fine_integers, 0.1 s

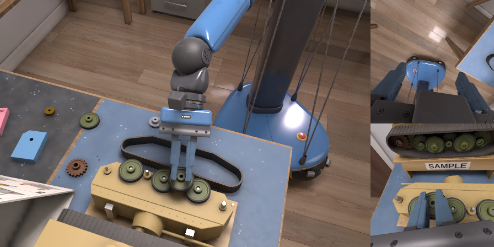R 649 -460 136, 80 -9 -60, -11 -99 0, 16. L 638 0 324, 0 0 -100, 0 -100 0, 94. Base. Camera 950 -485 684, -61 5 -79, 4 100 4
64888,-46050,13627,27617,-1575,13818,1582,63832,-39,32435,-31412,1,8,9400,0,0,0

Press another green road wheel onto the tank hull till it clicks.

64806,-46051,12881,27614,-1566,13812,45,63772,-7,32471,-31415,1,0,9400,-2,-7,-2
